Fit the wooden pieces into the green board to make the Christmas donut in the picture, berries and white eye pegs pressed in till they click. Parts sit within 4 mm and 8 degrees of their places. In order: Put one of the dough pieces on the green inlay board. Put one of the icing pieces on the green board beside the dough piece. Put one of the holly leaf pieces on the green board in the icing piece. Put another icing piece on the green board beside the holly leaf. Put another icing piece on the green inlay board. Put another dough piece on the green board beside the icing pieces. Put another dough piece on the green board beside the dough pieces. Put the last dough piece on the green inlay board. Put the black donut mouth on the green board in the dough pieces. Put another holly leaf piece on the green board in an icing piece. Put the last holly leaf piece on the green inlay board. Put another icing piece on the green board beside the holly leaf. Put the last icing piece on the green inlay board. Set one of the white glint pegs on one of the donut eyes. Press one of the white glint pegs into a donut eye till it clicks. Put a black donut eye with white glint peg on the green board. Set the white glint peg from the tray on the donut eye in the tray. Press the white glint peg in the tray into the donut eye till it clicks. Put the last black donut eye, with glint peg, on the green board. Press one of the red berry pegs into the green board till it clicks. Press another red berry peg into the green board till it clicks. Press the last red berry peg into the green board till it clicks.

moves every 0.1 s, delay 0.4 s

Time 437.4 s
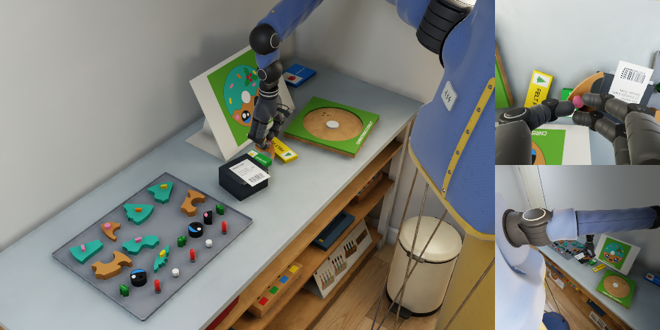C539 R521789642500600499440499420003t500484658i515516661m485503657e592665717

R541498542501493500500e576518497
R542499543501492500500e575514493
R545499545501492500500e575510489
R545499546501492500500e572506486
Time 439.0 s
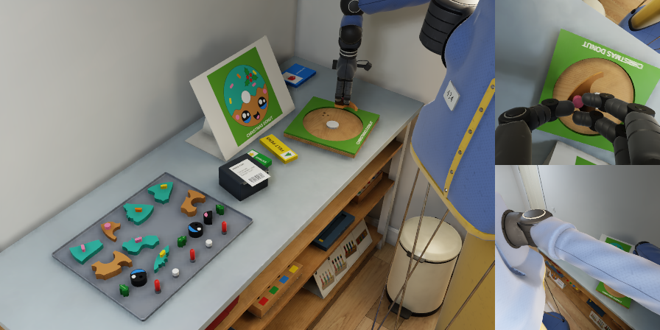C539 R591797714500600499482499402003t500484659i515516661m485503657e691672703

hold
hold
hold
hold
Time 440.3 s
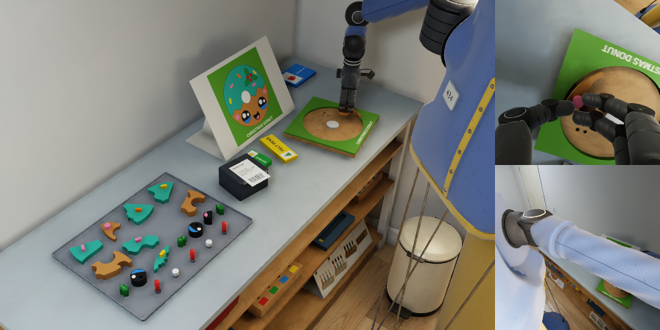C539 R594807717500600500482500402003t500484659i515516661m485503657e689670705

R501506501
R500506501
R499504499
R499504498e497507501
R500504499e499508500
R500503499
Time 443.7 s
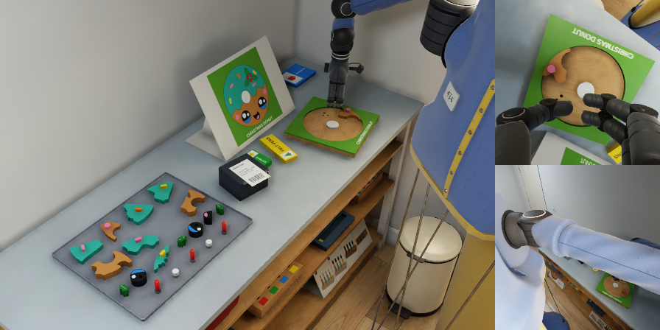C539 R575793699500600500484500401013t500482658i515517660m485517660e671668712

R451498451499498500500i500500499e424498509
R451499451e421496505
R452498451499498500500e422493501
R454498453e423493495
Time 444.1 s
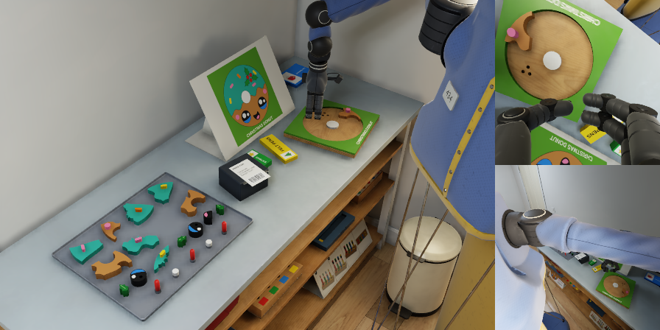C539 R554792680500600500487500401013t500482659i515517661m485517660e643670719

R454498454499498501500
R455499454
R456498454499499500500
R454498453499498500500
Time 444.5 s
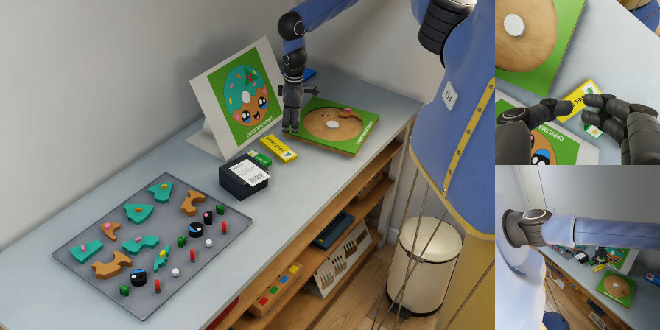C539 R533792659501600500489500401013t500482659i515517660m485517660e608667720

R453498452
R452498451499498501500e430490468
R452498451e433489464
R452497451500498501500e437492462
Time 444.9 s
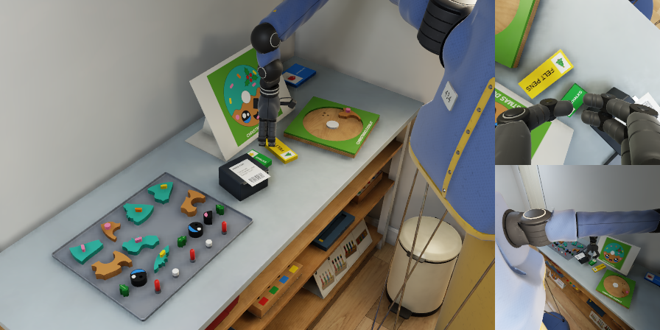C539 R513792640501600499491499400013t500482659i515517660m485517660e574662712

R453498452e443495461
R454498452499498501500e447495458
R452498452499498501500
R452497452
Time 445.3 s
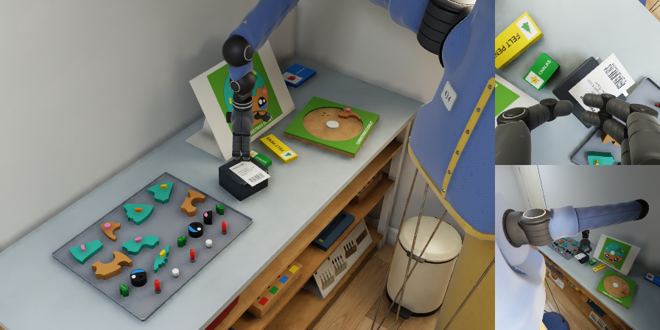C539 R492792620501600499493499400013t500482659i515517660m485517660e545657697

R453498452499499501500e457501454
R453499452500498501500e458499451
R453498451500498501500e460501448
R453498451500498501500e464504449
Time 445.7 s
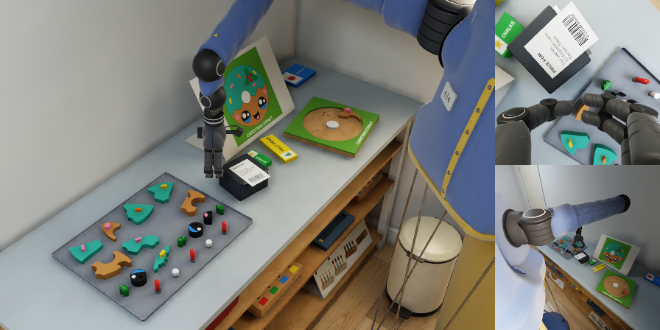C539 R471792600501600498496499400013t500482659i515517660m485517660e522656678

R452500452499498501500e467506447
R452502452499498501500
R455507454
R459513458500499501500
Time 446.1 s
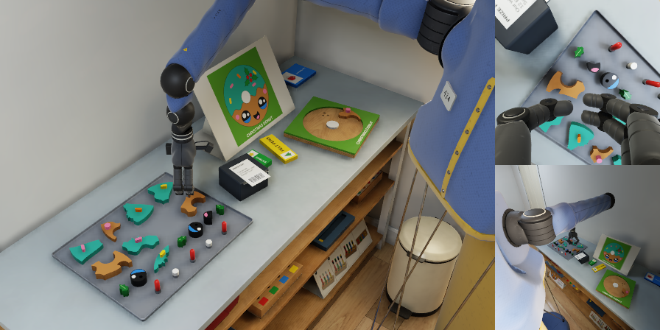C539 R451792580501600498498498400013t500482659i515517660m485517660e505656656

R465518464e480518448
R475523474500499502500e486519459
R485523484e491520472
R493520493e495518483
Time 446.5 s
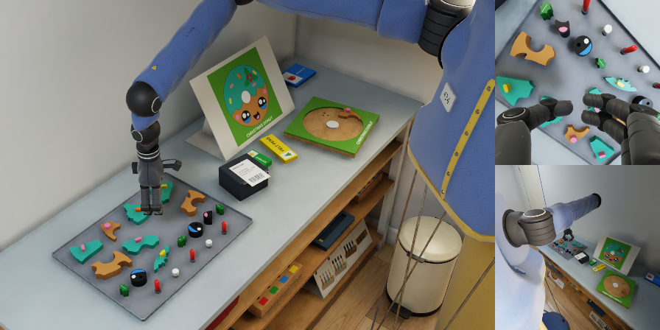C539 R430795561501600497501497400013t500482659i515517660m485517660e493660632

R499514498
R501505499
hold
hold
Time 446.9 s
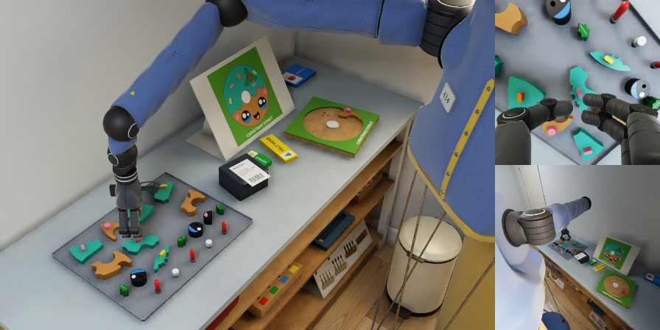C539 R420805551501600498502498400013t500482659i515517660m485517660e489666619

hold
R501499500
R502499500
R504499500
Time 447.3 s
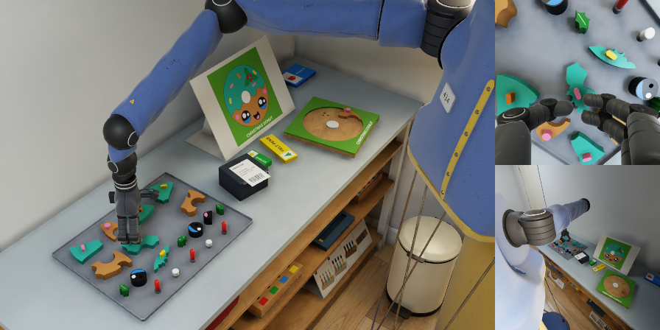C539 R420807551500600497502497400013t500482659i515517660m485517660e489667619

R504498500
hold
hold
hold
hold
